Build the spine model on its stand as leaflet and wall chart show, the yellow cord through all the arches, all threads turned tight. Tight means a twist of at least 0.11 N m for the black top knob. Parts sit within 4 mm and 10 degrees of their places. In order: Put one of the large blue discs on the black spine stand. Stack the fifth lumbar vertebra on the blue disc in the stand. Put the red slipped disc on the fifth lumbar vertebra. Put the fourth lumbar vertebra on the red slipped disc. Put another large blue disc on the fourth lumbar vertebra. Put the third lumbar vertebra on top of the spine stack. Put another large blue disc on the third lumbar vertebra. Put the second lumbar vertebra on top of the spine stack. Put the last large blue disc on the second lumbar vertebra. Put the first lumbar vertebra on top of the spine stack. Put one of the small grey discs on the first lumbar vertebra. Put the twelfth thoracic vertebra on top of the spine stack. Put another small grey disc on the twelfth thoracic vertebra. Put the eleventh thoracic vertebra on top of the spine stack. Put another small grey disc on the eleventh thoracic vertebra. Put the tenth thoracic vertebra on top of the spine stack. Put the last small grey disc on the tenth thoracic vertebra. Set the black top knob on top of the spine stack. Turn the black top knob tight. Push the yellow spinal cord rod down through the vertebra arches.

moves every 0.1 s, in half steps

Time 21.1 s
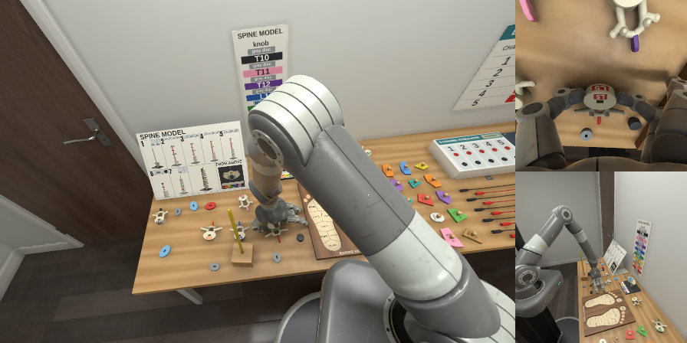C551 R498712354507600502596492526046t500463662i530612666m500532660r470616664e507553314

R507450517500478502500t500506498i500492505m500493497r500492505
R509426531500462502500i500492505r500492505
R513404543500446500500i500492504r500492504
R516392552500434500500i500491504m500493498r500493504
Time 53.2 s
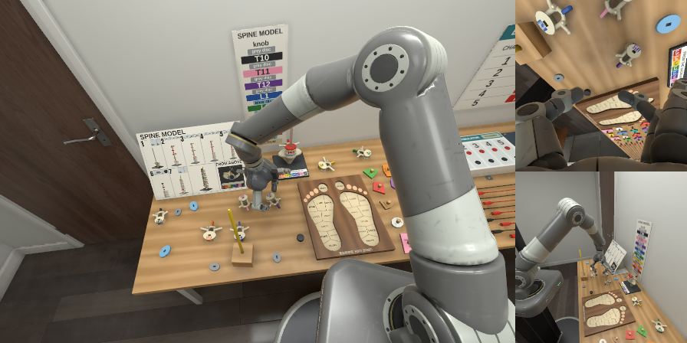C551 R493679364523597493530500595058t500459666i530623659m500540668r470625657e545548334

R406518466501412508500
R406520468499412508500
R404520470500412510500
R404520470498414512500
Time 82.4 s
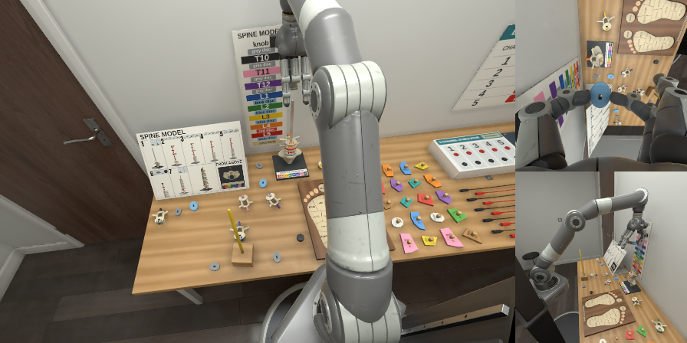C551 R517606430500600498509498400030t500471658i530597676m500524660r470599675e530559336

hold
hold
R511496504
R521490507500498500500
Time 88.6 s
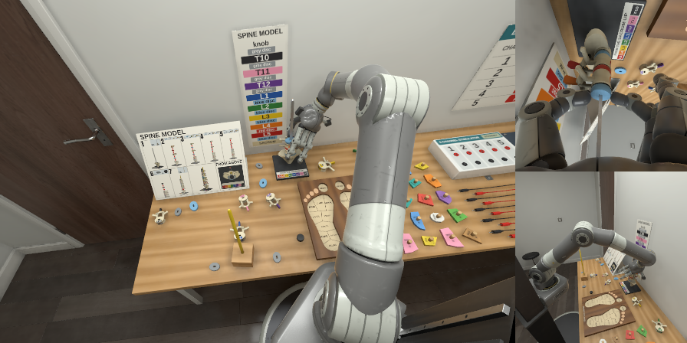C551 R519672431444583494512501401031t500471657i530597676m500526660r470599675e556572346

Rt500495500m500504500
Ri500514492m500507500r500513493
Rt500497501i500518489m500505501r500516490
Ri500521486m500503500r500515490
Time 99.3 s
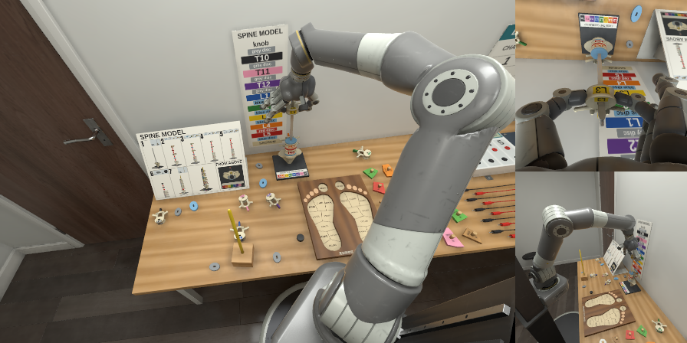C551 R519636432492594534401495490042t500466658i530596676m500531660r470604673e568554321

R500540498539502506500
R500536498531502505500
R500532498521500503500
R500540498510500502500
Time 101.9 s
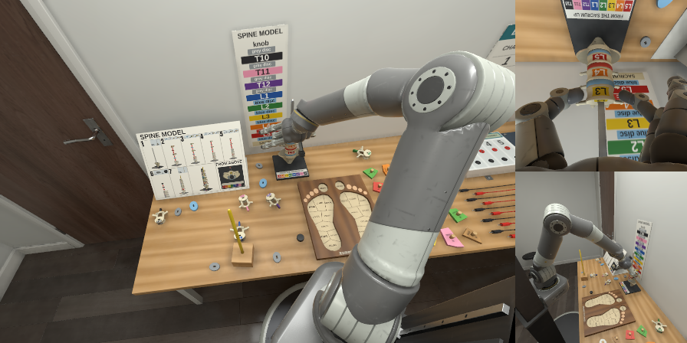C551 R519668431489582556401493490063t500457667i530616664m500544672r470618663e563553322

R507468452500504500500i500510492m500506510r500505495
R509454428500508500500r500505495
R512452409498522498500r500505496e464446408
R515460401494538499500r500503497
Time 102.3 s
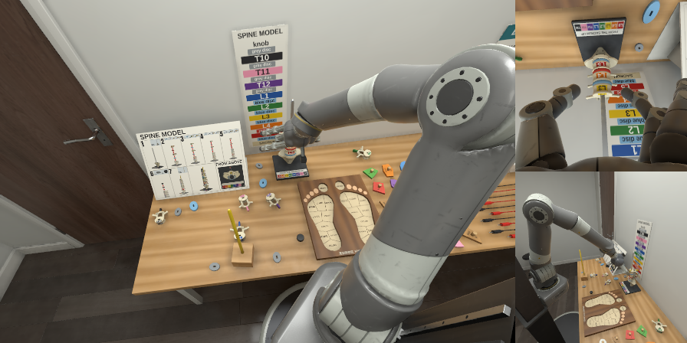C551 R522659414496583556400493503073t500451676i530624657m500547678r470620661e558543307

R518476406490556502500
R520494416488574504500t500501500r500505496
R520512430489586506500r500505496
R520524446489590506500e493508531
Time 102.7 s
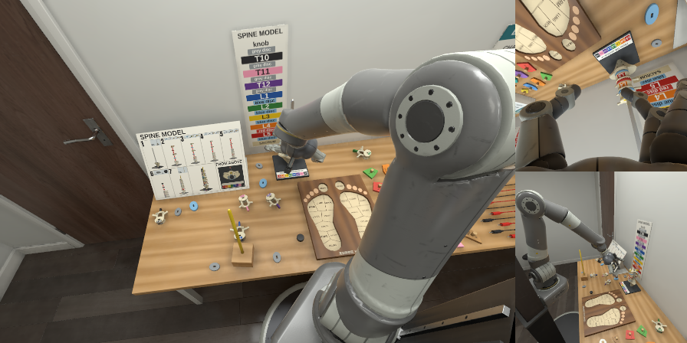C551 R527659397521587545418491556072t500452676i530624657m500547678r470622659e544537294

R520530457489590508500r500504497e511518557
R516536461491588509500t500499500e514522567
R515538465494586511500e514524567
R513540468494586515500e515526560
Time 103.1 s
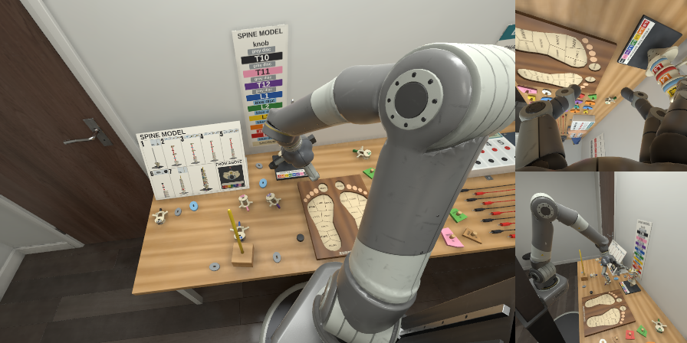C551 R531665389535590524463490592072t500452676i530624657m500547678r470624658e546541307

R508542472496586517500e516526552
R503540479500584516500e515526548
R489540494504582516500e515526548
R475538510507580517500e514530551
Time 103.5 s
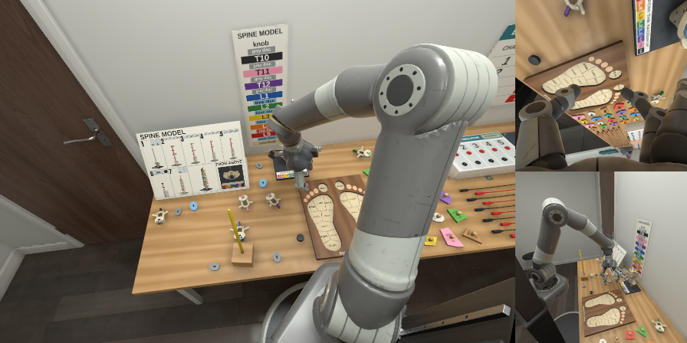C551 R531674385531595502528489595072t500451676i530624657m500547678r470624658e549547318

R460538526511580517500e506534554
R445536539512582514500e496536555
R435534548514582512500e486538555
R429532553518582509500e478536552
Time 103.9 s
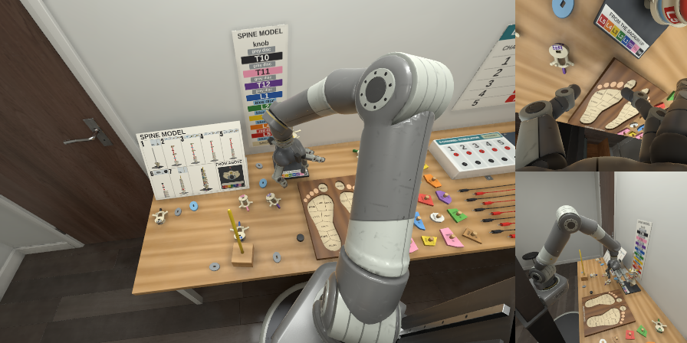C551 R519682392519598494580488559072t500451676i530624657m500547678r470624658e548555330

R429530551519578505500e470534545
R433530549517572504500
R444530541514562502500
R456528533512550500500
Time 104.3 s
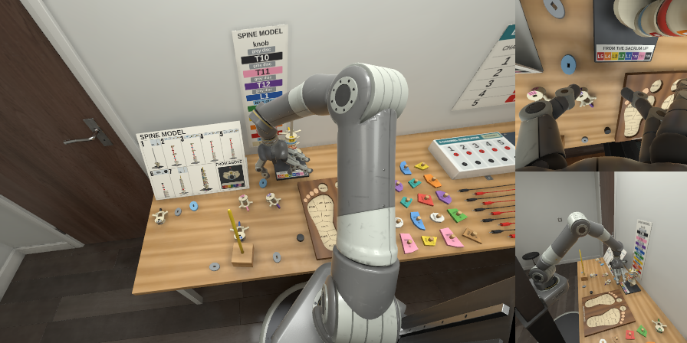C551 R503690404514599496599486501072t500451676i530624657m500547678r470624658e540563340

R469522521510534500500
R482520513506518501500
R493514505
R498506502502502500500
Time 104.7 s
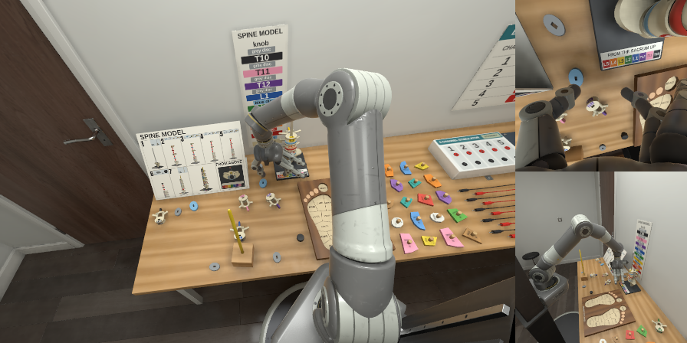C551 R500694406514599497598486488072t500451676i530624657m500547678r470624658e536566343

R500498500502500500500
hold
hold
R500506500
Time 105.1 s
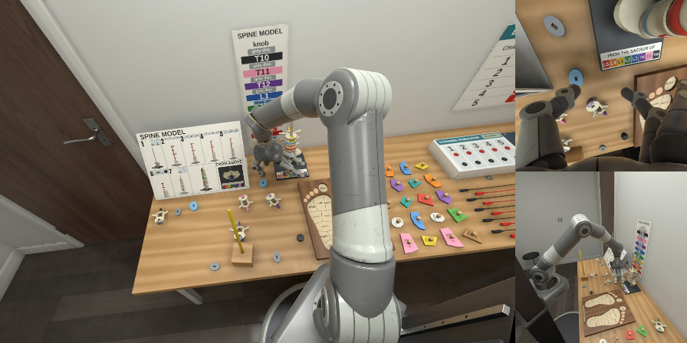C551 R500694406514599498598486488072t500451676i530624657m500547678r470624658e536566343

R500516498500502500500
R500528498
R502538500500502500500
R502540500e503522520
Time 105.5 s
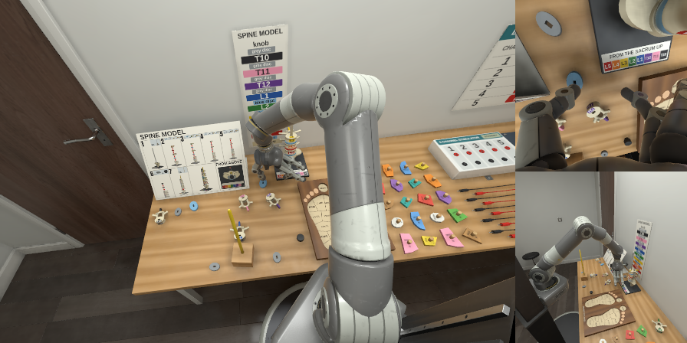C551 R500701406514599498598486487072t500451676i530624657m500547678r470624658e535569346

R500534500
R500524500
R500514500
R499506494
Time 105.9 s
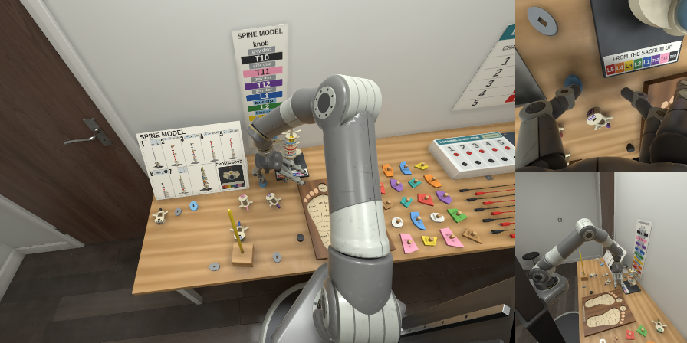C551 R500705406514599498598486487072t500452676i530624657m500547678r470624658e536572348

R498504486
R496504472
R493504457
R494504444
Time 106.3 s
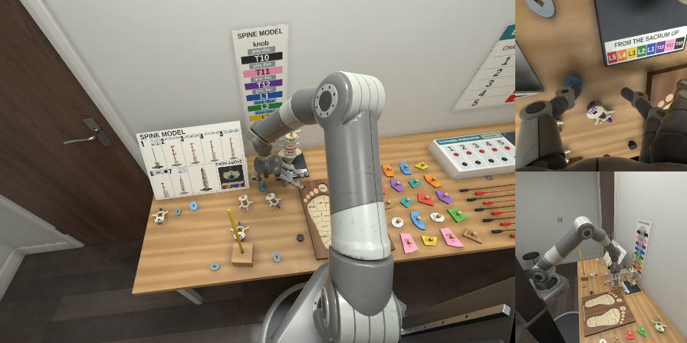C551 R499705399513599499598487486072t500452676i530624657m500547678r470624658e535569346

R491504441
R491504439e495480481
R490504437e495480483
R493504438e493480481
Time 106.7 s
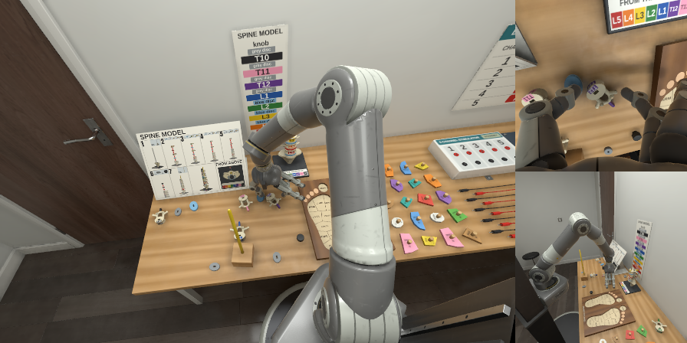C551 R497705387513599499598487486071t500452676i530624657m500547678r470624658e535564341

R491504439e489482481
R490504437
R490504437t500498501
R490504437
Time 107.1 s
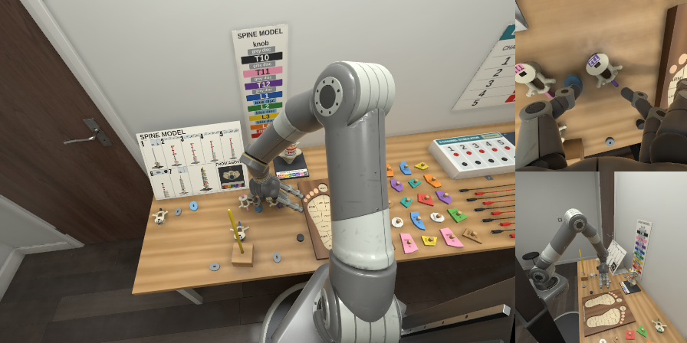C551 R495705375513599499598487486071t500452676i530624657m500547678r470624658e532559336

R493504438
R496504444
R501504451
R515504467e505492491
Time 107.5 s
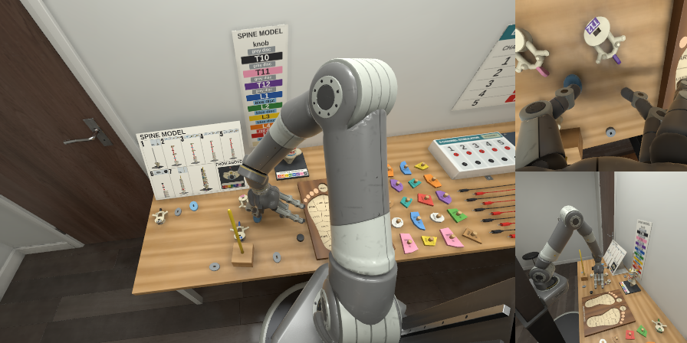C551 R494705363513599499598487486073t500450676i530624657m500547678r470624658e530555331

R532504485e516496496
R546504499e520496497
R552504506t500501500e522498499
R546504507t500502500
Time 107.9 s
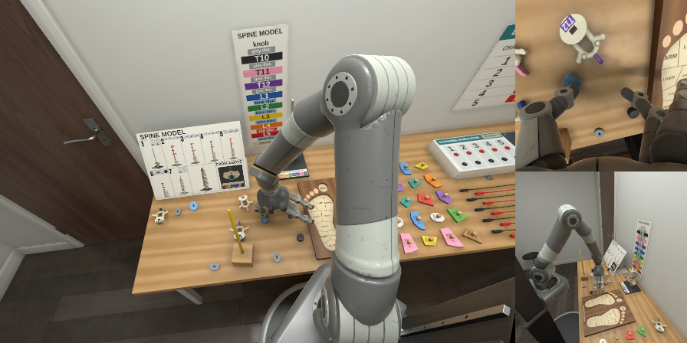C551 R503705363512599498598487487074t500449676i530624657m500547678r470624658e535553330

R533504507
R519504505t500503500
hold
hold
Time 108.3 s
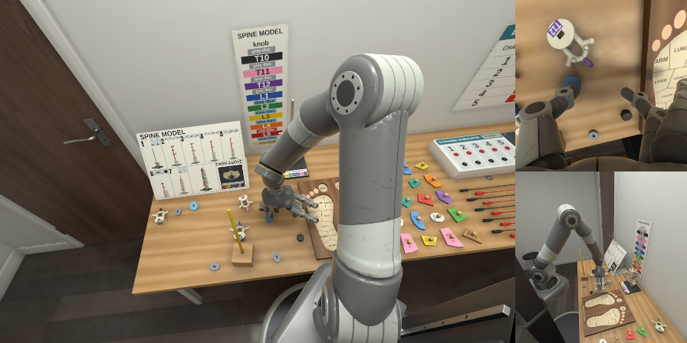C551 R507705364513599498598487487073t500450676i530624657m500547678r470624658e537553329

Rt500503500
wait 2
Rt500502500
R500496500t500506491m500492487
R500484500t500510486m500488482
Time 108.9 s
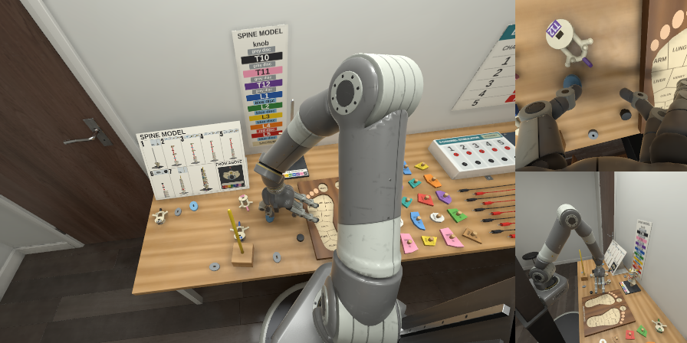C551 R507704364513599498598487487061t500456672i530624657m500540672r470624658e537553329

R498464500t500510483m500490484
R496444499500500500500t500506495i500499501m500499501r500500499
R488444500501496504500t500497502i500501500m500499498r500501499
R476462502501492506500t500498501
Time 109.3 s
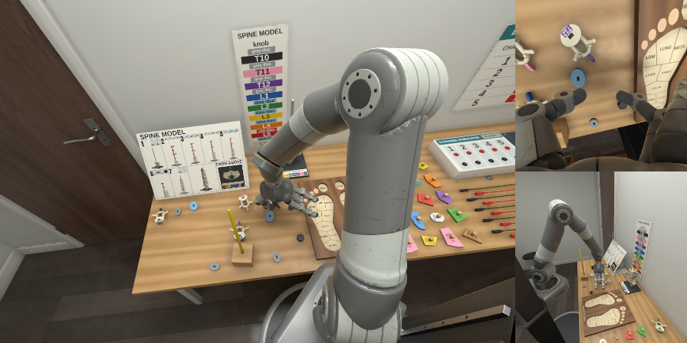C551 R505694364512599499599488489048t500463663i530625657m500534663r470621660e538548321

R462478504499490508500t500499496
R448486504500486512500t500502497m500501500e510502502
R450496504500486512500t500501497m500501500r500503497
R464510503500490510500t500501499
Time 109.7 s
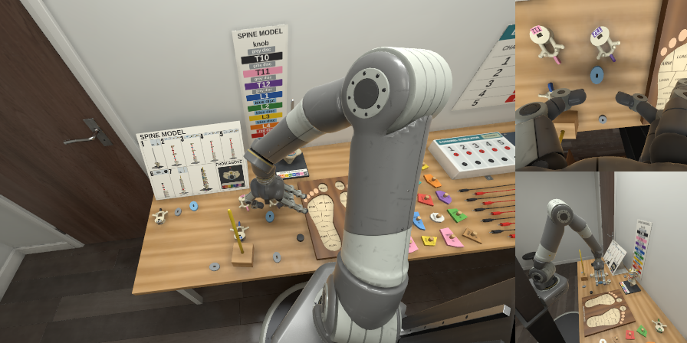C551 R494692365504600500600496498048t500463659i530624658m500534661r470623659e539547321

R476528502499494506500m500500499
R488548502501498504500t500501499
R496552501
R498538498
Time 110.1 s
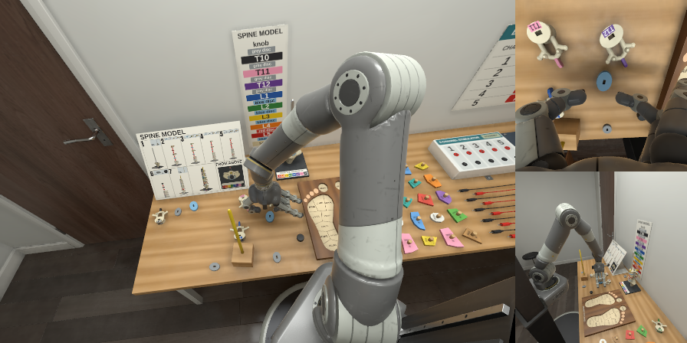C551 R492701365502600500600498500047t500464658i530624658m500534660r470622659e537552328

R500520498
hold
hold
R500500500500498500500
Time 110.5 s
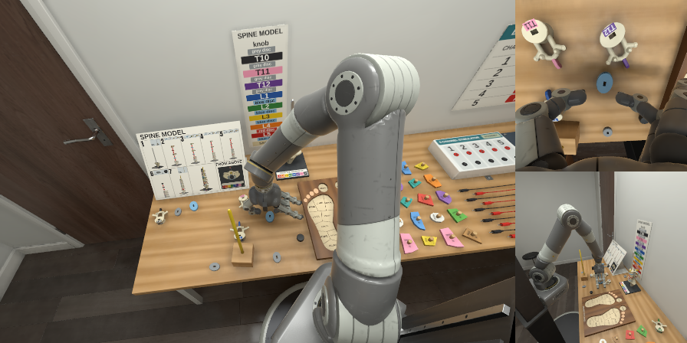C551 R492703365502600500600498500046t500464658i530624658m500534660r470622659e536553330

R500500500
hold
hold
R500486500t500496507m500509513
R500470500t500489517m500512518
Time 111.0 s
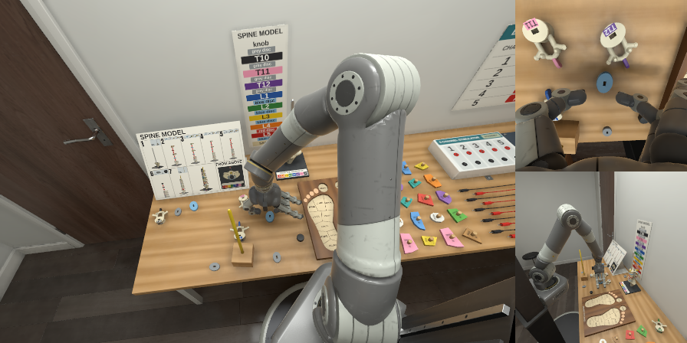C551 R492702365502600500600498500049t500463659i530624658m500536663r470622659e537553329

R504450499500502500500t500488517e517476465
R510436500500504498500t500491511e519470455
R524442498499506494500m500501502e513472453
R536456497498508490500t500497501e506476459
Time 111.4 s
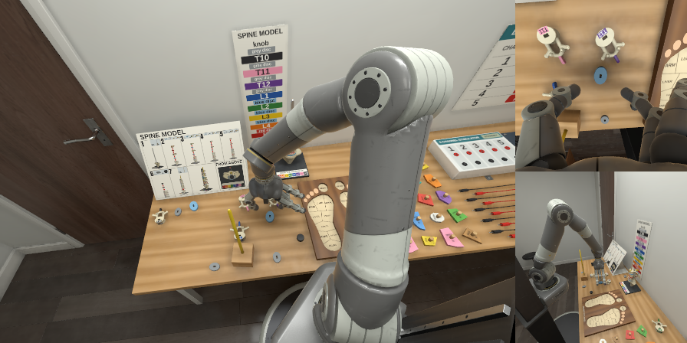C551 R495690365504600500600496498073t500450677i530624658m500546678r470622659e540547319

R544464495498510488500t500502498e502480463
R548470497498512488500t500502499
R540488498498510490500
R526508500499506492500
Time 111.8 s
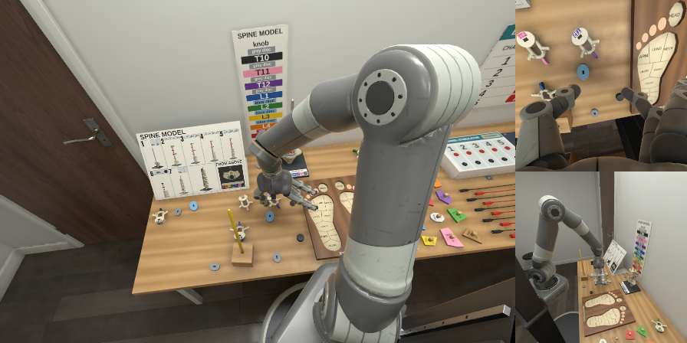C551 R503683364511599499599489490073t500451676i530624658m500547678r470622659e540543313

R514532500
R508550499500502498500
R504544497
R500528500
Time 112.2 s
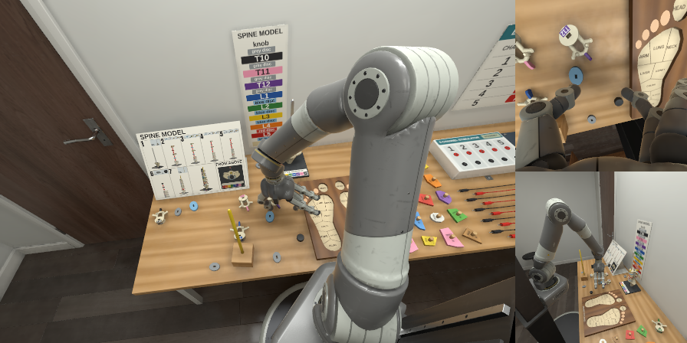C551 R507692364514599498598486488073t500451676i530624658m500547678r470622659e539547319

R500512500
R500504500
hold
hold
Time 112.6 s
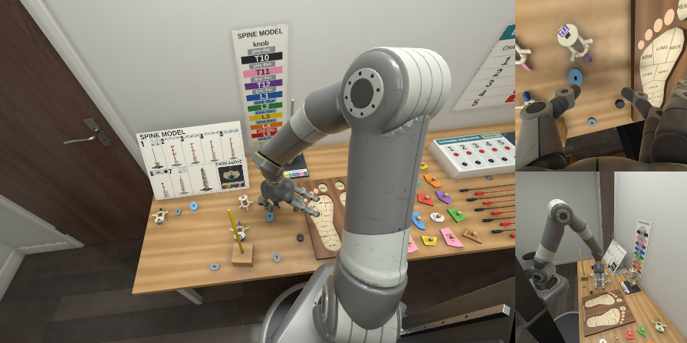C551 R507694364514599498598486488073t500451676i530624658m500547678r470622659e539547321

R500508502
R500520502500498500500
R500534502
R500542502e497524535
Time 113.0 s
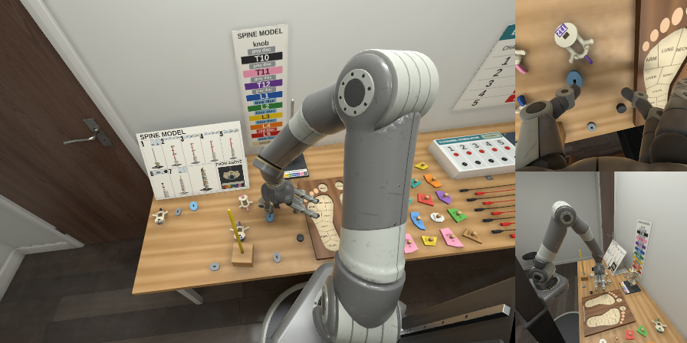C551 R507699364514599498598486489073t500451676i530624658m500547678r470622659e538549324

R500538502500498500500e499524533
R502530502e495516523
R500520500e494510515
R498512498
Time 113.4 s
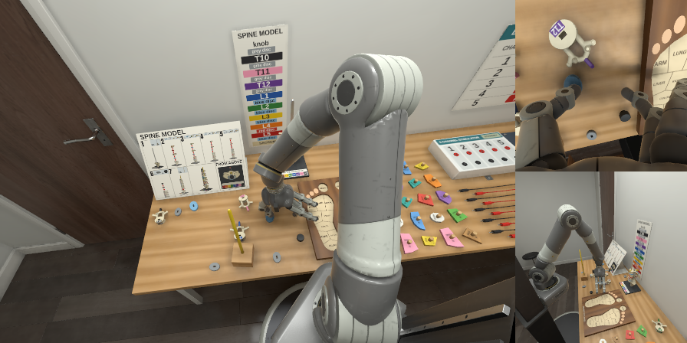C551 R506705364513599498599487490072t500452676i530624658m500547678r470622659e538554330

R496506499500498500500
R491506497500494498500
R481506495500490498500t500498500
R473506494500488498500t500496501
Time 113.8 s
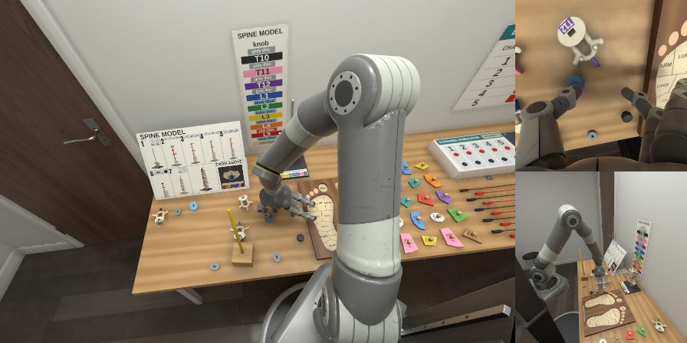C551 R504705364513599499599487495069t500455675i530624658m500547678r470622659e537554330

R475504496500488498500t500495501
R483504496500492498500t500494501
Rt500494501
Rt500493501
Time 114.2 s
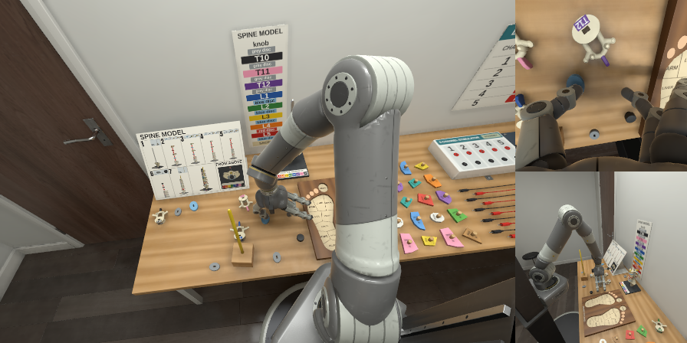C551 R501705364513599500599487499070t500454675i530624658m500547678r470622659e535554330

hold
Rt500492501
hold
hold
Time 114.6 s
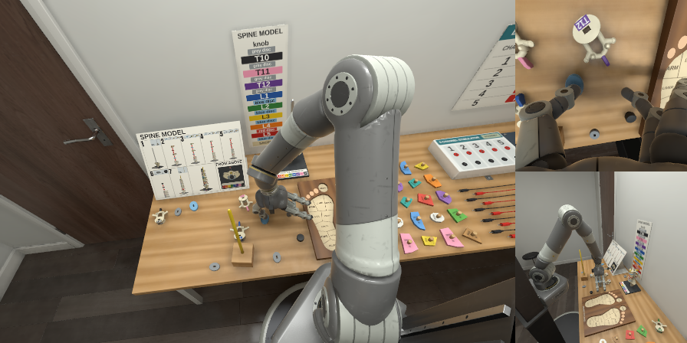C551 R501705364512599500599488499073t500451676i530624658m500547678r470622659e535554330

R498492498t500500496m500497495r500503498
R498478498t500508490m500488483
R498456500t500512486m500488483
R496442499500500500500t500513488m500496495e514472461
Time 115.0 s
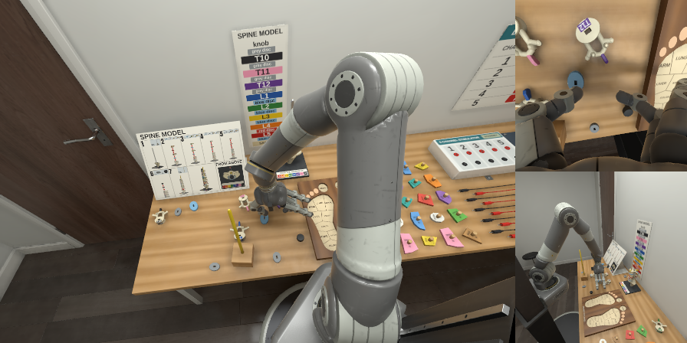C551 R500700363513599500599487500055t500457668i530624658m500535664r470624657e535551327

R486450500501502504500t500506498i500499500m500499502r500498502e515478467
R478468501499502506500t500497502i500501499m500499497r500501500
R464480501498504510500t500498499
R460488502500506514500t500499495
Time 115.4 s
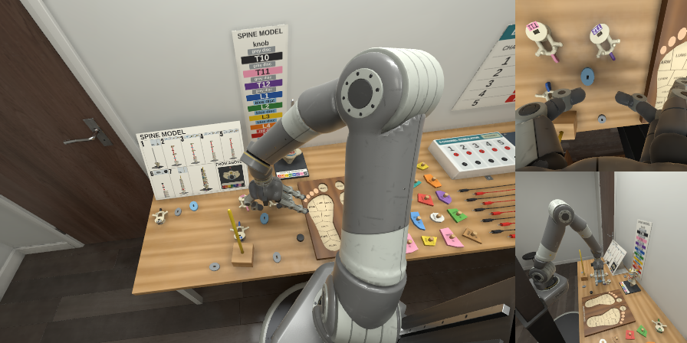C551 R495692364508600500600492498049t500462664i530622660m500533661r470625657e538548321

R468502501500504512500t500503495m500501500
R478518499499502508500t500503498i500501499m500496498r500499501
R486540502t500501499i500502498m500500499r500501499
R494552501t500500501m500497499r500500499
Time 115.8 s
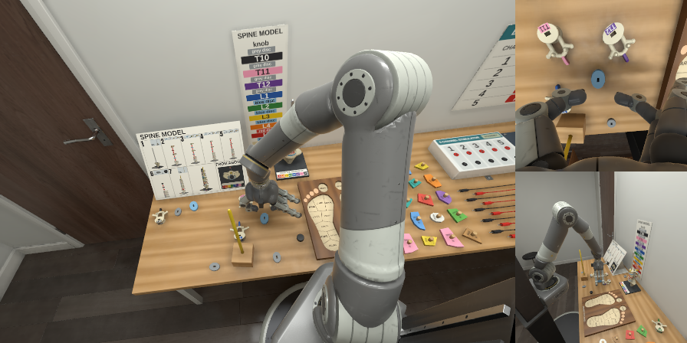C551 R490697364502600500600498496045t500464659i530622659m500532659r470624658e537550325

R498544500t500500499i500503497m500502501r500501499
R500528500i500504497r500503497e497516521
R502512498
Ri500502498
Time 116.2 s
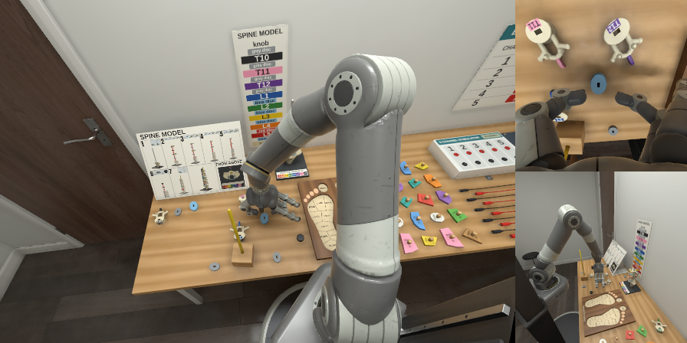C551 R490703364502600500600498496046t500464658i530624657m500533660r470622659e536554330

R500500500
hold
hold
hold
R498514500
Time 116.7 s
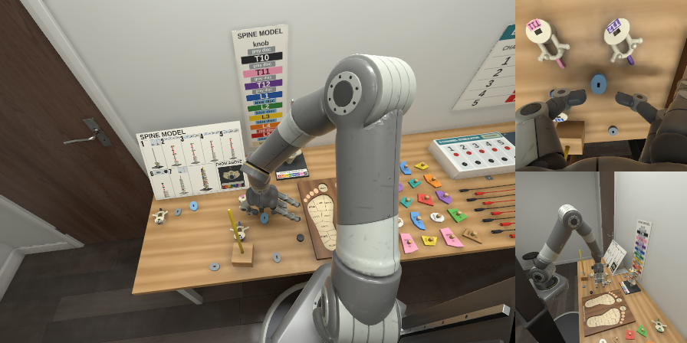C551 R489703364502600500600498496046t500464658i530625657m500533660r470622659e536554330

R496530499
R496542499500498500500
R498544498
R500536498
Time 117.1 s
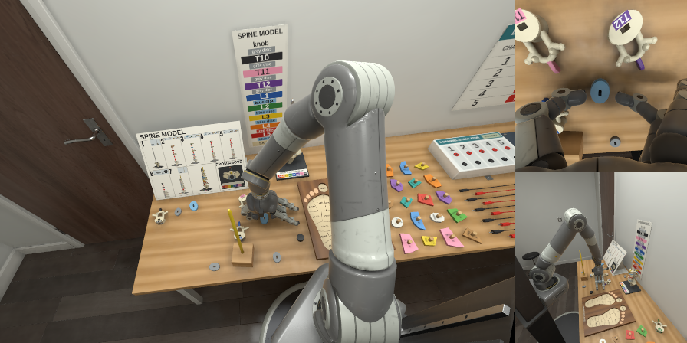C551 R489712363502600500600498497046t500464658i530625657m500533660r470622659e532558336

R500522500
hold
hold
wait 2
Rt500507500m500491500r500502498
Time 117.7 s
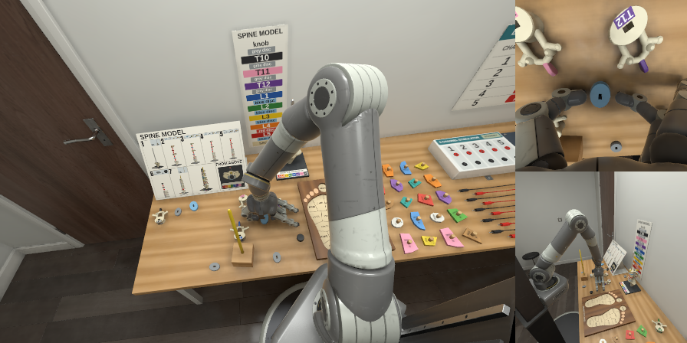C551 R489714363502600500600498497046t500464658i530625657m500533660r470622659e530560337

Rt500510500m500488500
Rt500511500m500488500
R500502500t500511500m500495500r500503497
Rt500498499m500498498r500503497
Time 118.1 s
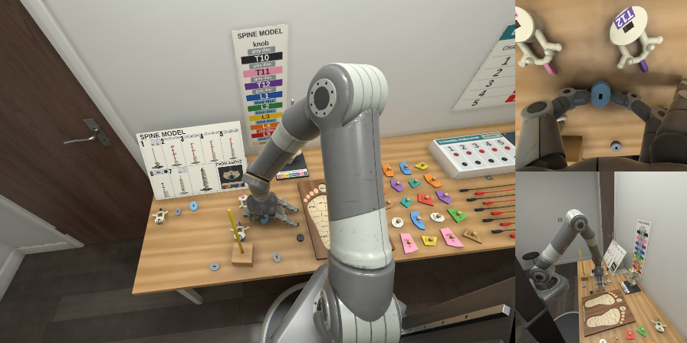C551 R489714363502600500600498497029t500472659i530625657m500525661r470621660e530560337

Rt500499498i500495505m500495497r500500499
R502502500i500493506m500493496r500496504
R500496500t500502499i500493506m500493498r500494505
R500494500i500492506r500494505
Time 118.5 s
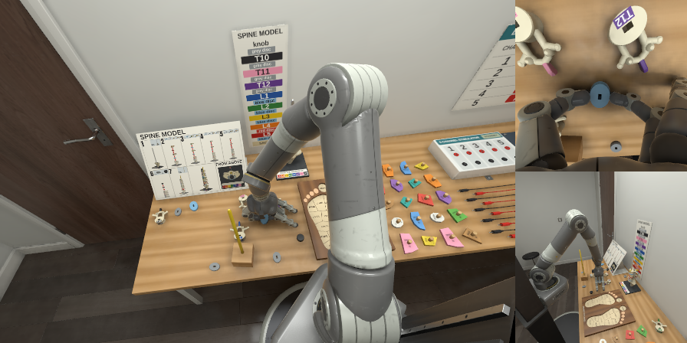C551 R489714363502600500600498497030t500470657i530620661m500524659r470618663e531560337

R500494500t500504499i500492506r500494504
R500486500i500492506r500495503
R500472500i500492505r500496503e518486487
R503448506500506500500i500493504r500494504
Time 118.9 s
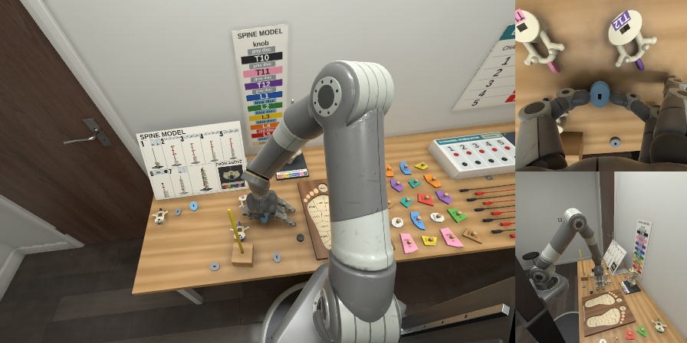C551 R489710363502600500600498497030t500470658i530610669m500523660r470610668e532558335

R507420519500514500500
R513398534500524500500i500494503r500499501
R521386547498536500500i500494503r500499500e535460438
R527382561498544500500e530468443
